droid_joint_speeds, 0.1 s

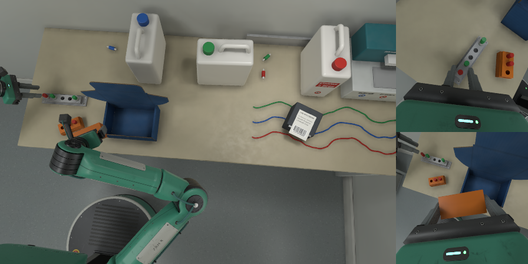R joints 90 38 -59 116 -99 98 44, 557 -115 1082, 43 24 -87, 50 -86 1, 99. L joints 60 36 -37 82 -103 87 -29, 735 233 917, 28 -50 -82, -86 -50 1, 29. Torso joints 519. Base. Camera 454 -518 1883, 20 4 -98, 13 -99 -2

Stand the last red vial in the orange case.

[0.00, 0.00, 0.00, 0.00, 0.00, 0.00, 0.00, 0.23, -0.12, 0.00, -0.03, -0.01, -0.04, -0.13, -0.05, 0.73, -0.001, 0.000, 0.000, 0.00]
